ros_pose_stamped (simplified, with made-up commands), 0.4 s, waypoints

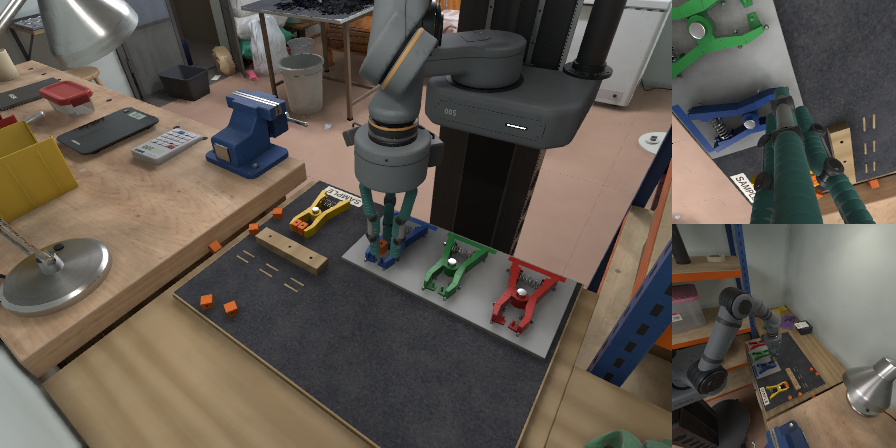R 486 21 72, 1 -3 -100, 92 40 0, 21. Base. Camera 902 260 529, -59 -48 -65, -59 81 -7
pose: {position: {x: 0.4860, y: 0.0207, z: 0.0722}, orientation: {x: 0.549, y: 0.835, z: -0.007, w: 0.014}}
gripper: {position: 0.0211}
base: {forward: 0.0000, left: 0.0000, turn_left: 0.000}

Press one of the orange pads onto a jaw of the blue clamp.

pose: {position: {x: 0.4991, y: 0.0265, z: 0.0737}, orientation: {x: 0.775, y: 0.621, z: -0.020, w: 0.118}}
gripper: {position: 0.0089}
base: {forward: 0.0000, left: -0.0001, turn_left: 0.000}
